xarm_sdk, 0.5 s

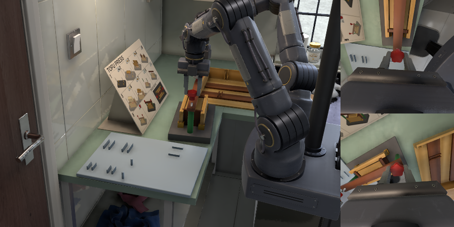R 467 -325 979, 1 0 -100, -16 -99 0, 35. L 414 -87 1002, 0 0 -100, -98 -17 0, 35. Base. Camera 2 1231 1598, 32 -84 -45, -93 -37 3
right.set_servo_cartesian([466.6, -324.5, 979.2, -179.8, -0.5, -9.0])
right.set_gripper_position(271)
left.set_servo_cartesian([414.4, -87.1, 1002.0, -179.9, 0.2, -79.9])
left.set_gripper_position(271)
base.move(0.0, 0.0, 0.0)

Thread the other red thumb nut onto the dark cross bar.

right.set_servo_cartesian([466.4, -323.8, 977.2, -179.8, -0.4, -8.9])
right.set_gripper_position(246)
left.set_servo_cartesian([414.5, -85.5, 991.1, -179.8, 0.2, -80.0])
left.set_gripper_position(245)
base.move(-0.1, 0.1, 0.0)
